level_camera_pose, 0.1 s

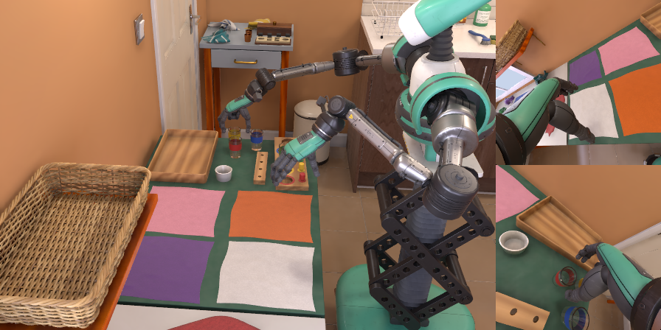R -39 887 1723, 0 100 0, -100 0 10, 72, tips 15 3 125, 24 90 126, 6 90 125, -10 40 66, -22 40 59. L 132 747 1187, 0 100 0, 98 0 20, 96, tips 15 12 123, 21 -106 124, 4 -106 125, -13 -107 122, -28 -104 102. Base. Camera 1782, 0 52 86, 100 -1 0
R490722681500600500400500510072t500500500i500500500m500500500r500500500l500500500 L533687547500600500598500520096t500500500i500500500m500500500r500500500l500500500 B500500500

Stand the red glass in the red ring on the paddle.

R490726681500600500401500510072i500501500r500500499
